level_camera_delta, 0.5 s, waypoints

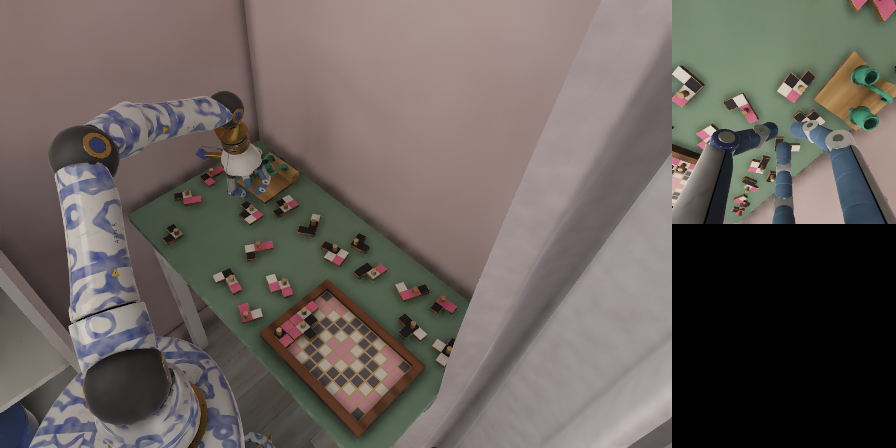R -182 883 839, 9 99 7, 60 -11 79, 18, tips 0 -17 146, 15 8 146, -15 8 147. Base. Camera 1784, 2 77 64, 100 -3 0

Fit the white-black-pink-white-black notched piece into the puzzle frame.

R480541547501476497501t500501500i500500500m501500500 B500500500
